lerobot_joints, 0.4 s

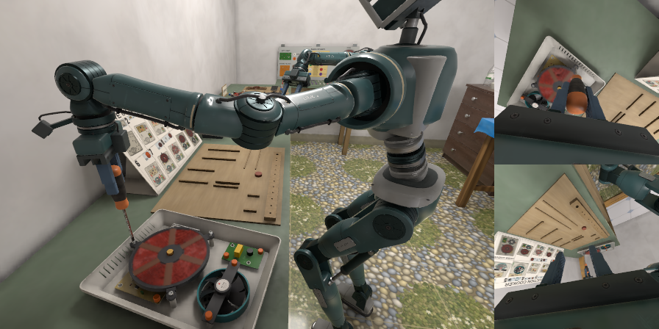R joints 93 46 -89 101 -53 61 -52, 444 -56 1022, -11 71 -70, -99 -15 -1, 46. L joints 72 80 -48 46 -109 105 -168, 335 726 996, 0 0 -100, 76 -64 1, 29. Torso joints 365. Base. Camera -173 859 1275, 61 -64 -47, -73 -68 -1
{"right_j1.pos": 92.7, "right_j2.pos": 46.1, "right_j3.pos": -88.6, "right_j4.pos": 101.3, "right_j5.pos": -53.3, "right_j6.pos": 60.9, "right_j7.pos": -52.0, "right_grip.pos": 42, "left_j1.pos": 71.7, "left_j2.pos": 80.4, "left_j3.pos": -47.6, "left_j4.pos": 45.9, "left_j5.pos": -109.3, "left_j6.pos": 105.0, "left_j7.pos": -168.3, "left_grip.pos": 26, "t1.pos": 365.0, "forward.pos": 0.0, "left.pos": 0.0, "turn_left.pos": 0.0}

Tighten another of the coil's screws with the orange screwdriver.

{"right_j1.pos": 92.7, "right_j2.pos": 46.0, "right_j3.pos": -88.6, "right_j4.pos": 101.3, "right_j5.pos": -53.3, "right_j6.pos": 60.9, "right_j7.pos": -52.0, "right_grip.pos": 42, "left_j1.pos": 73.2, "left_j2.pos": 80.0, "left_j3.pos": -47.3, "left_j4.pos": 45.4, "left_j5.pos": -110.7, "left_j6.pos": 106.2, "left_j7.pos": -167.5, "left_grip.pos": 14, "t1.pos": 365.0, "forward.pos": 0.0, "left.pos": 0.0, "turn_left.pos": 0.0}
